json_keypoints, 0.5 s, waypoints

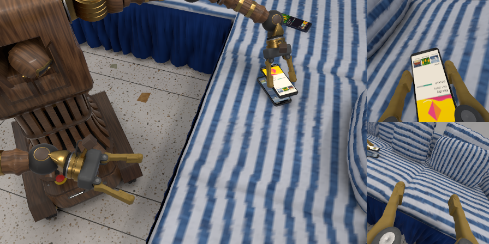R 551 156 618, 52 82 -26, 85 -52 6, 97. L 374 772 510, 68 -10 -73, -16 -99 -2, 74. Camera 897 115 1279, -54 27 -80, 45 89 0
{"right": {"points": [489.4, 57.7, 649.5, 501.3, 186.2, 614.9, 601.3, 125.3, 621.9]}, "left": {"points": [292.3, 783.7, 597.5, 365.9, 725.6, 509.1, 381.3, 818.1, 510.9]}}

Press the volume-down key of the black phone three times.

{"right": {"points": [489.1, 58.4, 649.3, 499.9, 187.5, 614.7, 602.1, 125.3, 622.1]}, "left": {"points": [276.6, 785.0, 551.3, 352.8, 731.6, 464.6, 363.8, 815.2, 463.7]}}
